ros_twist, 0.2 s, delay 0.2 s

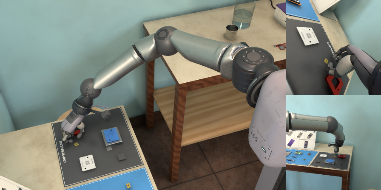R 550 -386 19, 0 0 -100, 94 34 0, 9, tips 14 24 91, 14 55 92, 5 37 62, -8 34 56. Base. Camera 577 440 1009, -23 -68 -70, -95 32 -1

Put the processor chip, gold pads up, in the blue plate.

twist: {linear: {x: -0.002, y: 0.007, z: -0.047}, angular: {x: -0.02, y: 0.01, z: 0.02}}
gripper: {position: 0.009}
thumb: {thumb_x: 0.000, thumb_y: 0.000, thumb_z: 0.000}
index: {index_x: 0.000, index_y: 0.000, index_z: 0.000}
middle: {middle_x: 0.000, middle_y: 0.000, middle_z: 0.000}
ring: {ring_x: 0.000, ring_y: 0.000, ring_z: 0.000}
cmd_vel: {linear: {x: 0.000, y: 0.000}, angular: {z: 0.00}}
